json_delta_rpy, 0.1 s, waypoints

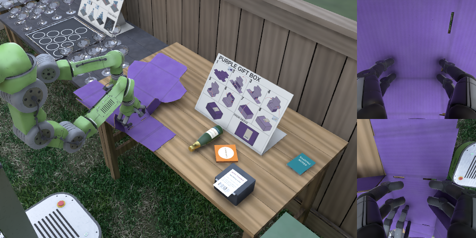R 531 -107 819, 20 16 -97, -98 -5 -21, 46, tips 18 -31 130, 18 31 131, -18 29 130, -18 -31 131. L 585 61 797, 1 0 -100, -4 100 0, 92, tips 19 54 147, 18 -54 147, -18 -54 146, -18 54 147. Base. Camera -180 -1188 2033, 49 53 -69, 73 -68 0

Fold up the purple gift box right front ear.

{"right": {"position": {"x": -13.1, "y": 12.6, "z": -1.1}, "rotation": {"roll": -0.4, "pitch": -2.2, "yaw": -0.3}, "index": {"index_x": 0.0, "index_y": -0.9, "index_z": 0.2}, "middle": {"middle_x": 0.0, "middle_y": 0.3, "middle_z": 0.0}, "ring": {"ring_x": 0.0, "ring_y": 0.7, "ring_z": -0.1}}, "left": {"position": {"x": -5.8, "y": 1.8, "z": -17.5}, "rotation": {"roll": 0.1, "pitch": 0.5, "yaw": -0.4}, "grip": 0.61, "thumb": {"thumb_x": -0.1, "thumb_y": 0.2, "thumb_z": -0.1}, "index": {"index_x": 0.0, "index_y": 6.8, "index_z": 1.8}, "middle": {"middle_x": 0.0, "middle_y": -0.1, "middle_z": -0.1}, "ring": {"ring_x": 0.0, "ring_y": -10.7, "ring_z": 2.0}}, "base": {"forward": 0.0, "left": 0.1, "turn_left": 0.0}}
